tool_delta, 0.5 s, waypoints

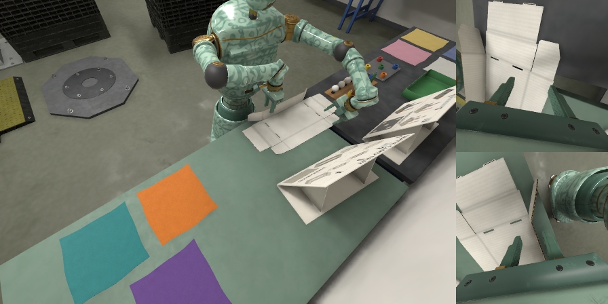R 212 734 782, -1 100 1, -43 -1 90, 42. L 529 761 750, -23 90 36, 50 43 -76, 69. Base. Camera 818, 0 82 57, 100 0 0

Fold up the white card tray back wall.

R474484490500500539514 L501508506500500501500 B500500500
